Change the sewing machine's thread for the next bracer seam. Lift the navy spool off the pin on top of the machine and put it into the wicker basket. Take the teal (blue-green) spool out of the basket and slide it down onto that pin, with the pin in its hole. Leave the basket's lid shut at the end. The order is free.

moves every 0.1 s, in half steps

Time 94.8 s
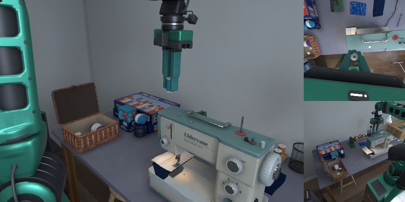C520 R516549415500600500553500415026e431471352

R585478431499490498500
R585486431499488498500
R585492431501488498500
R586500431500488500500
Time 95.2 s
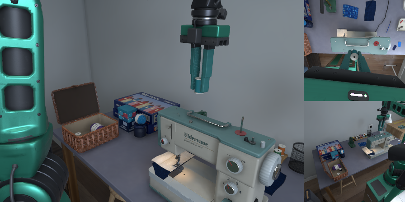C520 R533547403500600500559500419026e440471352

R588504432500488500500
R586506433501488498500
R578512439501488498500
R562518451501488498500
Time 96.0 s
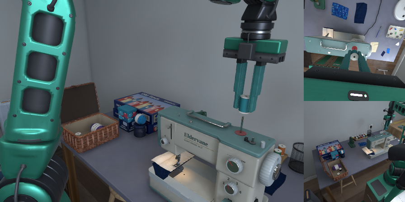C520 R559554385500600500569500427026e459474353

hold
R499498498500498500500
hold
R497498497500500500500
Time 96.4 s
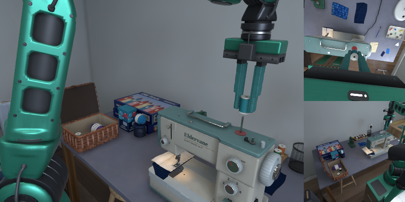C520 R559554385500600500569500428026e459474353

hold
R497502497500500500504
R497508497
R495512496
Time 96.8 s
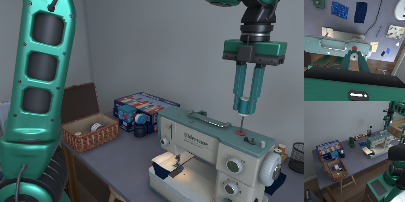C520 R559556385500600499569500428026e459474353

R497512497
R497510497
R497512497
R499508498
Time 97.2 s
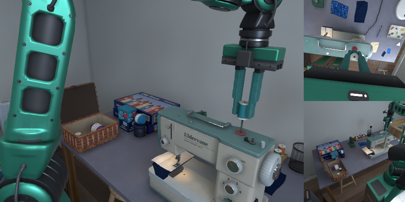C520 R559558384500600499569500428026e459474353

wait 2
R497498497
hold
R497506497
R499522498
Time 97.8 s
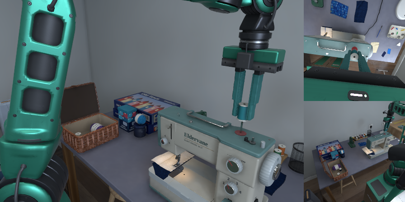C520 R559560384500600499569500428026e459474353

R499536498
R499542498
R497534497
R499526498
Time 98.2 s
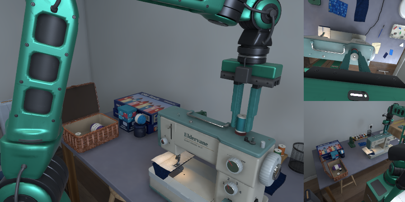C520 R559568384500600499569500428026e461475353

R499514498
hold
hold
R496500499500500500516
hold
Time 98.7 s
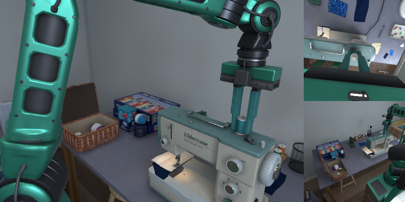C520 R559569384500600500569500428026e461475353

hold
hold
R499500498
hold
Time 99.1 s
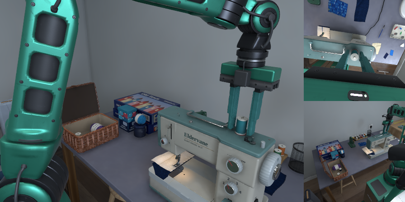C520 R559570384500600500569500428042e461475353

R499488498
R499468498
R497448497
R497436497
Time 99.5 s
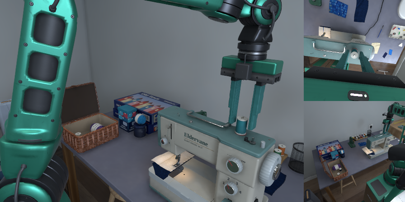C520 R559564384500600500569500428042e460474353

R496420501500498500500
R490404507500494500500
R468414524500490500500
R441444547502490501500
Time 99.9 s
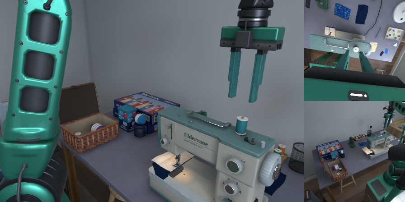C520 R556546387500600500572499431042e456473354

R423472563500486500500
R417484565500478500500
R414492569499470502500
R412496566499468502500
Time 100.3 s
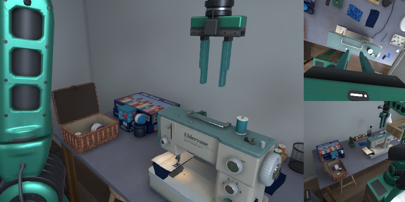C520 R539541401500600499582499443042e444472354

R411498572502468501500
R409496571502470501500
R411496570502474501500
R412496573502476501500
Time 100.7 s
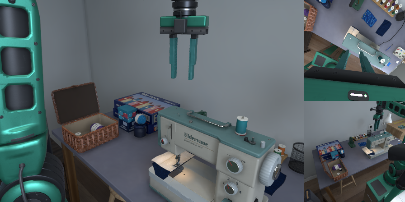C520 R520541417501600499593499462042e436471352

R414496569501476502500
R412498573501476502500
R413498571502476501500
R412498573500476500500
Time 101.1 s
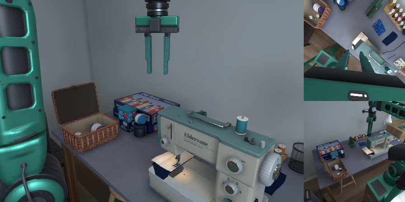C520 R502541433501600499598499479042e432471352

R412502573499476502500
R414504569501476502500
R414506567502476501500
R418508568502476501500
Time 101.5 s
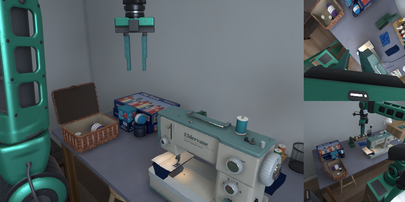C520 R483542449501600499600499498042e434471355

R422510567501478502500e551508563
R427510564501478502500e548512570
R428510562502478501500e538512571
R423514565502480501500
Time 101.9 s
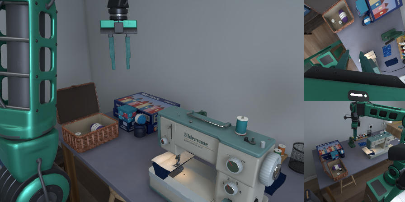C520 R468544464500600500599500515042e439472365

R415518569502478501500
R415520571500478500500
R415520571500478500500
R412524574500476500500
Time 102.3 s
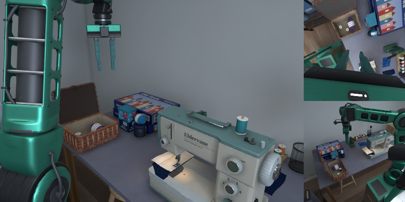C520 R450548479500600499595500530042e437475378

R415524571502476501500
R412528574502474501500
R417528572502476501500
R415530571502476501500
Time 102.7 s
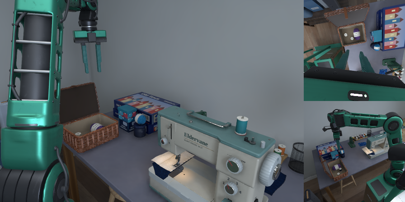C520 R432554494500600499588500547042e432480393

R415530571502476501500
R417530570500476500500
R418532568500476500500
R423534565502476501500
